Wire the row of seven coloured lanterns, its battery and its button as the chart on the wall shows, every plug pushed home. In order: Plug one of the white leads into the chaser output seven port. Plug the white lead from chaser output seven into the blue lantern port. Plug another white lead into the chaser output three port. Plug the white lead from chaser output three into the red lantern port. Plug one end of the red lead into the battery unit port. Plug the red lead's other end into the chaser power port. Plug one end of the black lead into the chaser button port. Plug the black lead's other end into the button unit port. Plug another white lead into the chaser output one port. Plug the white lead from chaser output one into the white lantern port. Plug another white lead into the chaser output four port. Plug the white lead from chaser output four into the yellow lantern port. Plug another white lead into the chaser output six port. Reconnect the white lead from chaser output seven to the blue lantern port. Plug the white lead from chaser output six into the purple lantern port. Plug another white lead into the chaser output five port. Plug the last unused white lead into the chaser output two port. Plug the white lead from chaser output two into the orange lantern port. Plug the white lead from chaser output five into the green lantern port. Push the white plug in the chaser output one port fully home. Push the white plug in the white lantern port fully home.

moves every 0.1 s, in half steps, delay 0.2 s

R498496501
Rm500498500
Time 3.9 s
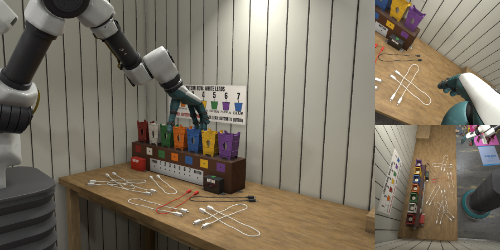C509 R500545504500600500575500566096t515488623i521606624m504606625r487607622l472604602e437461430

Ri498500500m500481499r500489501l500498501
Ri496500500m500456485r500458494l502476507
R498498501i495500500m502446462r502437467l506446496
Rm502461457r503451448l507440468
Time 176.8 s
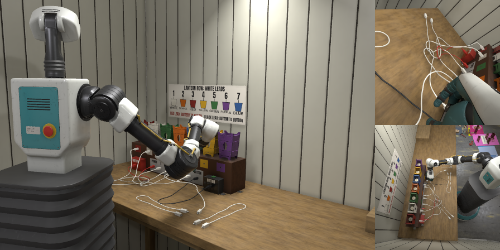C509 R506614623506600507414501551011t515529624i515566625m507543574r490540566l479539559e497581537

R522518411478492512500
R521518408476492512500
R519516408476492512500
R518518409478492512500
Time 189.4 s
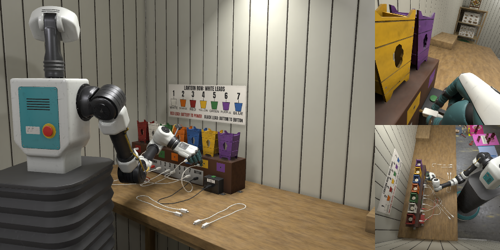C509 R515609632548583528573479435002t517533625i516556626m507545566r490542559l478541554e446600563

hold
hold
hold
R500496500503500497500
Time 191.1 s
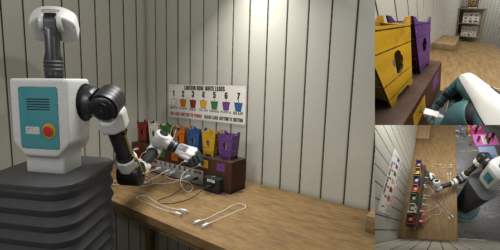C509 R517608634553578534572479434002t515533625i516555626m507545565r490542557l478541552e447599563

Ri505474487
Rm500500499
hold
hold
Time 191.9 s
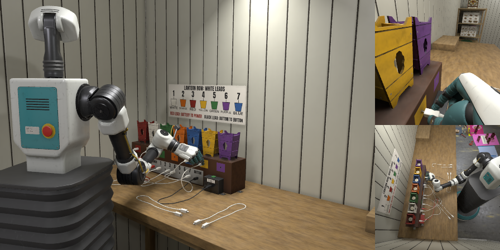C509 R517608635553578533572479433001t515534624i516555626m507545563r490543557l478542552e447599564

R506500516
R508500517
hold
hold
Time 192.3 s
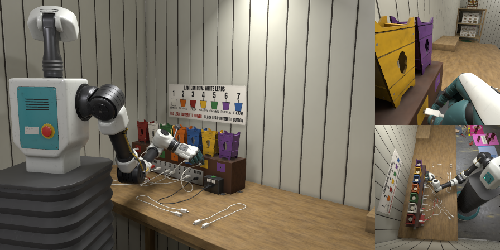C509 R517608635554578533571479433000t514535624i516555626m507545563r490543556l478542551e447598565

R501500511
hold
R502498509t506519493i504480491
R499496502t502506499i501493498
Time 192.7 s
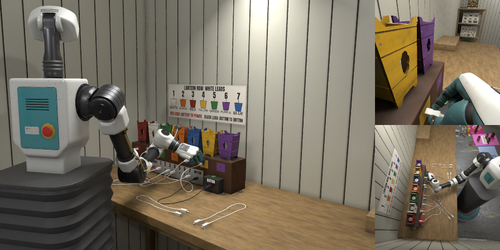C509 R518608636554578533571479433000t514535624i516556626m507545563r490543556l478542551e448598565

R495494494500500500500t500499500i500501500
Rt500497500i500503500
Rt500496499i500505499
Rt500493499i499509499m500499505r500498504l501498504
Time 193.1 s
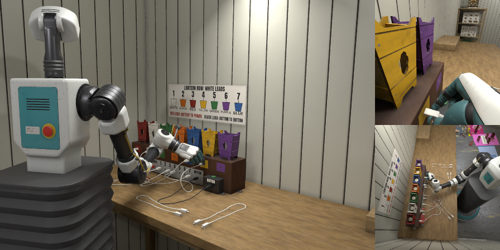C509 R518608636553578533572479433004t514532625i516558626m507545563r490543556l478542551e447598565

R494492498t501496500m500499504r500499503l501499503
R486482492t501499500i499504500m499499508r500498506l501498506
R476468481500498500500r500499504l500500503
R476458476496492505500m500501504r500500504l500500503
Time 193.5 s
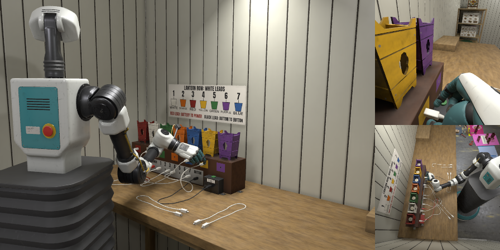C509 R517607635553578533572479433013t515527624i515566625m507543568r490542560l478540555e447599565

R484452477494482513500m500500502r500500502
R500460479490468520500m500500502r500500502l500500502
R515468486484458525500m500500502r500500502
R520476487482454526500r500500502l501500501
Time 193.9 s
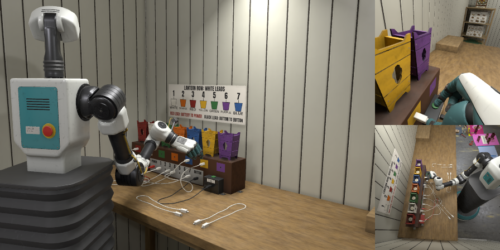C509 R514598631541584536582483445012t515528624i515566625m506543572r490541564l478540558e447600561

R520482487482452526500r500499501
R517490486483450524500m500500501r500499501l501499501
R513492485481450522500
R511496484481450522500
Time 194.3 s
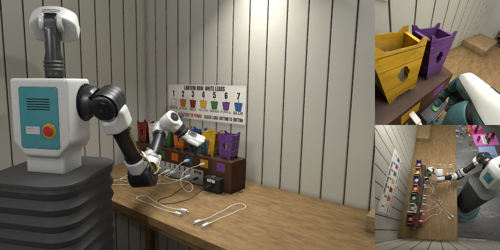C509 R517596628511594534598496480012t515528624i515566625m507543574r490540566l479540559e463599556

R511498484481450522500
R509502482482450520500
R508504479484448520500
R507506477484448520500
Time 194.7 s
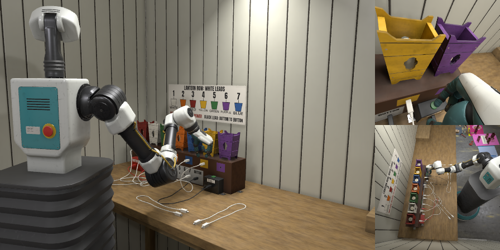C509 R519596624485597519598511518011t515528624i515566625m507543574r490540566l479539560e481593547

R507508475486450521500
R506512471487450523500
R505512468489448524500
R505516462491448522500
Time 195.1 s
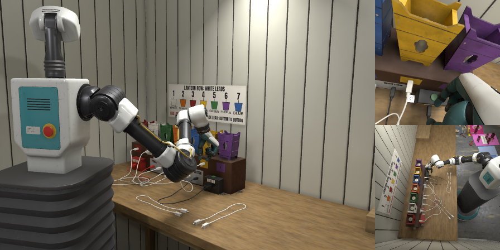C509 R521599617467594497580530551011t515528624i515566625m507543574r490540566l479539560e498581535

R504518457495448524500
R504520451497448526500
R504520445498450527500
R501524438503450526500
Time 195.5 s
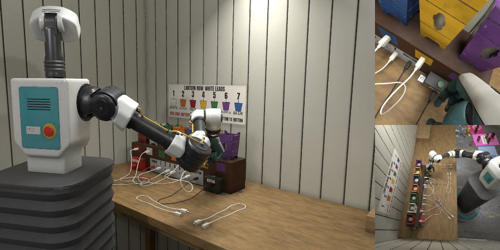C509 R521603607456587476548545576011t515528624i515566625m507543574r490540566l479539560e508568524

R501526434507450525500
R500526427509450526500
R498528422509450526500
R495530417513450527500
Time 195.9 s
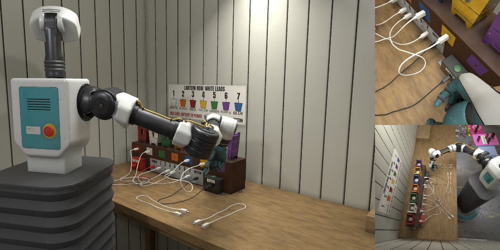C509 R522609592452579461506547588011t515528624i515566625m507543574r490540566l479539560e513555515

R492532412515452527500
R490532405517452526500
R489534401520452525500
R487536400522456523500
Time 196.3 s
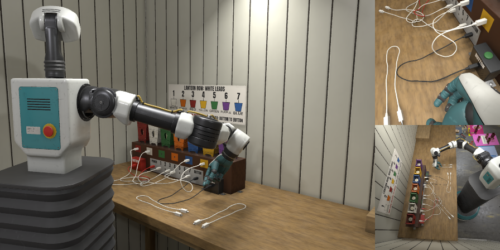C509 R521616573453574452465534587011t515528624i515566625m507543574r490540566l479539560e515547510

R484536404522460523500
R485534410520464518500
R484532418518468516500
R486524433517476513500
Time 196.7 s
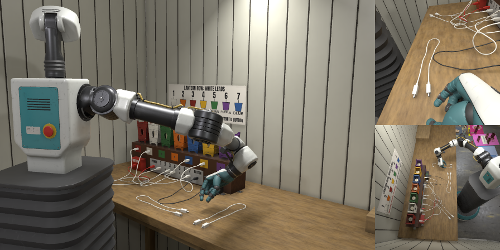C509 R519625552456575451436512576011t515528624i515566625m507543574r490540566l479539560e515545507

R487518450514482510500
R491506472
hold
hold
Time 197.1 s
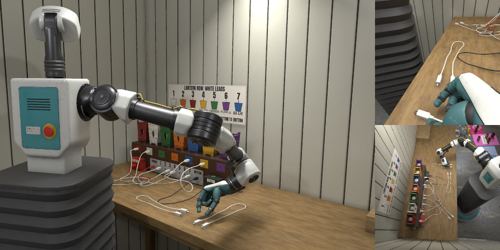C509 R517630541457577453426500567011t515528624i515566625m507543574r490540566l479539560e515545505

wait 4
R496496501
hold
hold
hold
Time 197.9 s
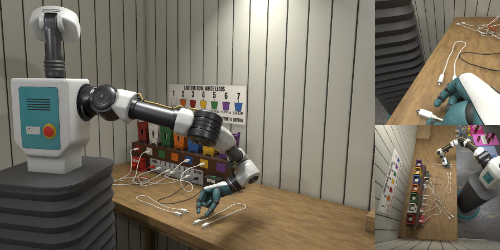C509 R517630541457577452426500567011t515528624i515566625m507543574r490540566l479539560e515545505

R490506497500502500500
R485516494500504500500
R484520491500504500500
R486518490500504500500
R488516492
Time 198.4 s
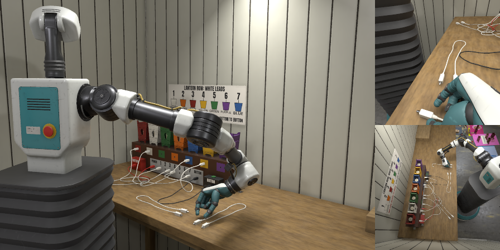C509 R515633540456577453427500568011t515528624i515566625m507543574r490540566l479539560e514547503

R491512495
R494506500
hold
R498500499t499503500i500498500
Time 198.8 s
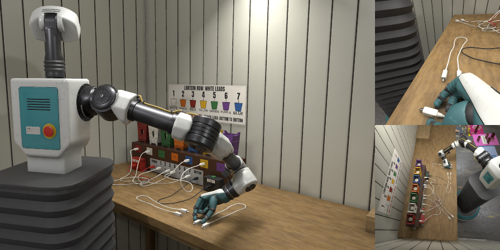C509 R513636539455576454428500569011t516528624i515565625m507543574r490540566l479539560e513550502

Rt500509498i501492498m500500498r500500497l500500498
Rt500515496i502487496m500500497
R498498499m500500497r500500497l501500497
Rt499505499i501496499m500500497r500500497
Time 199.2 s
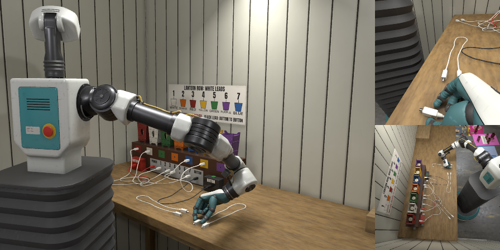C509 R513637539455577454428500569004t517533623i516560624m507543573r490540565l479539558e512551502

Rt499503499m500500497r500500497l501501497
Rt498499501i499501501m500500497r500500497
Rt499500500i500499500m500500497r500500497l500500498
R498496499i500498500m500500497r500501498l500501498
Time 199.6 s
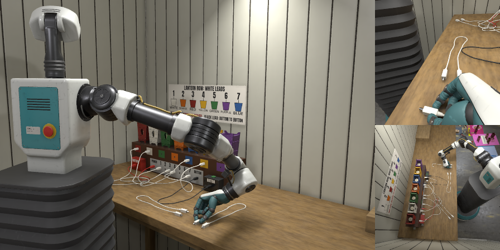C509 R513637539455577454428500569001t517535623i517559624m507543569r490540561l479540555e513551502

Rt499503499i500496499
Rt499501500i500498500m500501498l500501499
R498494499t499503499i500496499m500501499r499501499
R498482501t500508498i501492497
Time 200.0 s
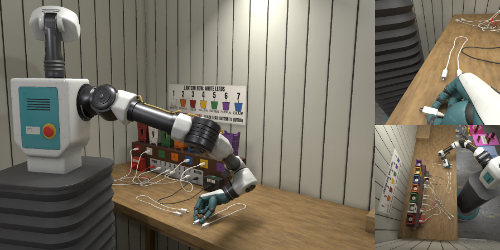C509 R513637539455577454428500569001t517535623i516559624m507543566r491541559l479541553e513550502

R497468510498502499500t501507498i501493498m500501499r500501498l500501499
R500460535487512494500t501507498m500501498
R507458562476524489500r500501498
R511466578470534483500i501493498l500500499
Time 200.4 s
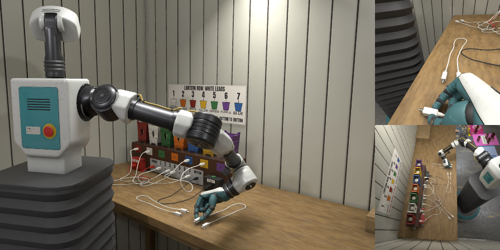C509 R513633540455576453429502571001t516535623i516558624m507545564r490542557l479541552e515543505

R513476585467540478500t501507498
R511482582469542476500t501509498i501492497
R509486576470542475500t501511497i502489496r500501500
R506490571471544471500t501513496i502487495
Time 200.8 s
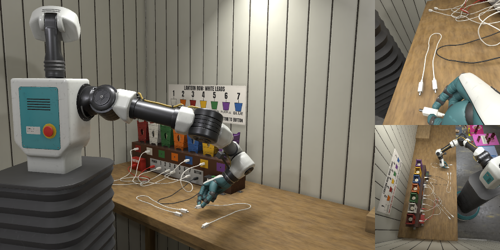C509 R516626557452571448452528583001t516535623i516558624m507545563r490542556l478542551e515546507

R505492568475544470500t502515494i503485494
R505492562477544470500t502518493i503483493
R502492557480546469500t502519492i503481491
R499492552482546468500i503480491
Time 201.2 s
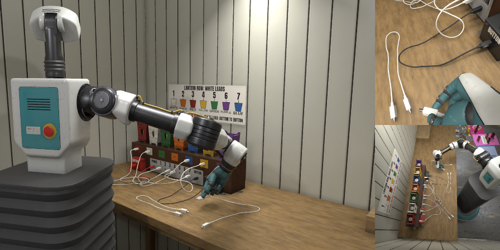C509 R518625573450570450488552585000t516536623i516558624m507545563r490543556l478542551e513553509

R499492548484548468500t502520492
R498490541489548468500
R498490537491548468500
R495490532492548469500
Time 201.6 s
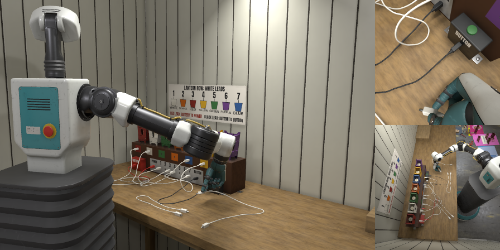C509 R519624584451576458530561574000t516537623i516558624m507545563r490543556l478542551e511560510

R492490527494548469500
R492488521499550468500
R493486517503550470500
R493486510505550470500
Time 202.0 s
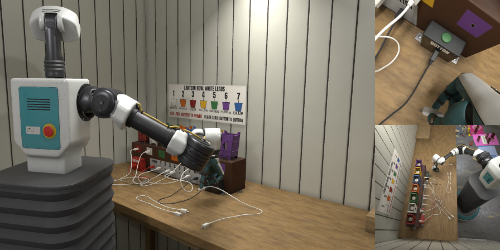C509 R519622591457585471568552552000t516537623i516558624m507545563r490543556l478542551e505571512

R491488508506550471500
R492488506510550472500
R493486504512550474500
R491486502516548475500
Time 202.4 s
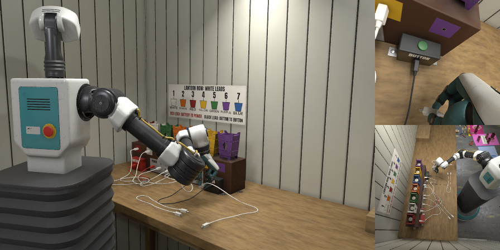C509 R518620595470595491592532523000t516537623i516558624m507545563r490543556l478542551e496584514

R491488502520548475500
R491490504522546475500
R490488505526546476500
R490486505526546476500
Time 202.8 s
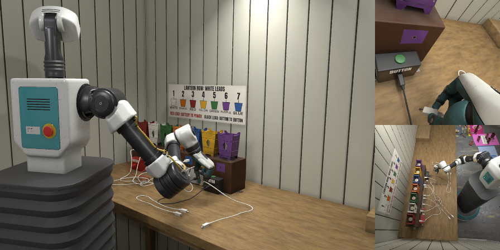C509 R517617596488599512599513490000t516537623i516558624m507545563r490543556l478542551e482596518

R488486505528546477500
R486484506528546477500
R486484506528544477500
R486484506528542477500
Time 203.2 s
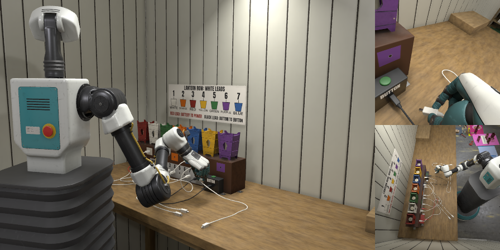C509 R516615598513594532590502457000t516537623i516558624m507545563r490543556l478542551e466605524

R486484506526542476500t503520492
R484484506523536480500t502513496i502486495
R486486506517528484500t502511497i502489496
R491490504509516490500t501507498i501492497
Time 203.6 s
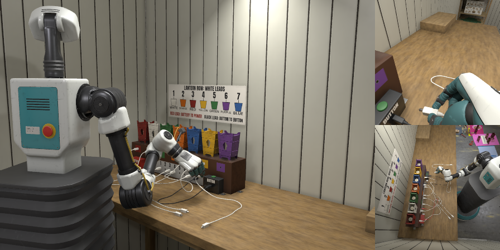C509 R514611599540582541572500431000t517537623i516558624m507545563r490543556l478542551e452609530

hold
hold
Ri501492498
hold
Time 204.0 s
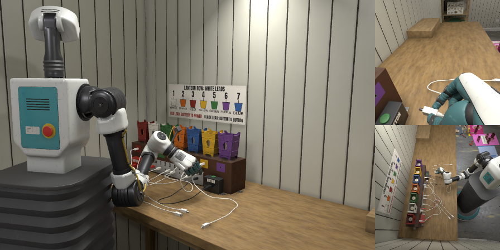C509 R513610600549576542565500424001t517536624i516558624m507545563r490543556l478542551e449609532

hold
R498498499
R500498500t501508498i501490497
R500498500
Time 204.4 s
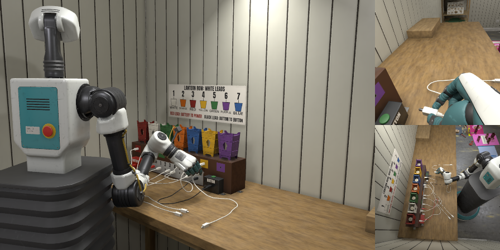C509 R513610600549577542565500424001t517536624i516558625m507545563r490543556l478542551e449609532

hold
hold
B499500501
B493498511
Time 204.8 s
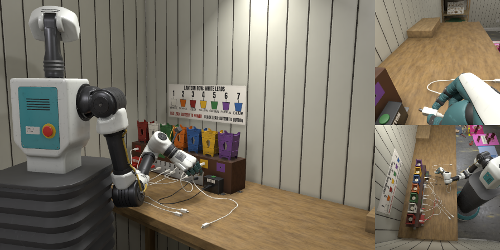C509 R514610600549577542565500424001t517535624i516558625m507545563r490543556l478542551e449609532

B483495528
B474493541
B472493543
B477494534
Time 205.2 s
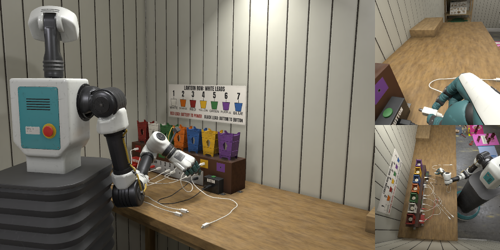C509 R510610603546577544569500428001t517535624i516558625m507545563r490543556l478542551e450609529

B489497517
R496500513500500500500
hold
hold
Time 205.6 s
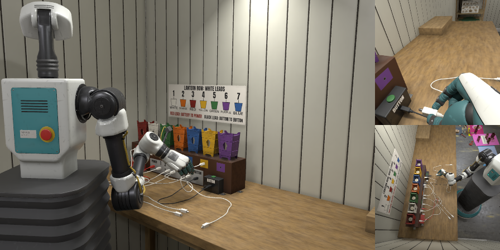C509 R504609601543576549575500434001t517535624i516558625m507545563r490543556l478542551e449609528

hold
hold
hold
hold
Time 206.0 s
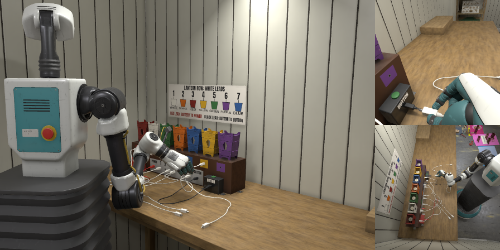C509 R504610604543577548575500434001t517535624i516558625m507545563r490543556l478542551e449609527

R498498501
hold
R498496501
R494480513500502500500
